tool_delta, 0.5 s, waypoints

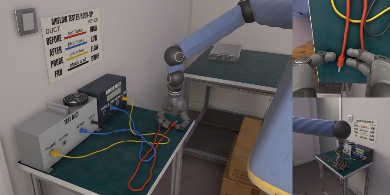R 136 683 1137, 0 100 5, -92 -2 40, 28, tips 0 -26 158, 15 24 159, -15 25 160. Camera 685, 1 42 91, 100 -1 0

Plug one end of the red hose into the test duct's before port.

R498502499500500500485t500506501i500492501m500490500
